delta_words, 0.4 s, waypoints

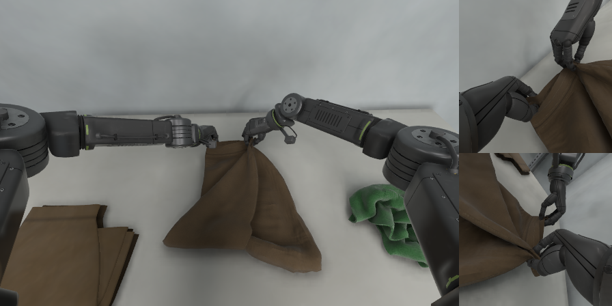R 77 515 494, -5 98 17, -99 -7 10, 1, tips 14 35 103, 18 50 106, 0 48 106, -11 42 102, -23 43 92. L -53 514 476, 22 97 6, -24 11 -96, 0, tips 9 -43 100, 18 -49 106, 1 -51 106, -10 -44 103, -24 -45 92. Base. Head 0 49. Camera 1368, 0 75 66, 100 0 0

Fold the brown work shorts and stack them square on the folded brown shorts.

R right 1 up 20 near 3 tipnear 2 cw 5 close 1t506536476i498475488m504486493r500499500l500499500 L left 1 up 17 near 4 tipnear 1 tipright 1t509473481i498524488m503514493r500501500l500500500 B500500500
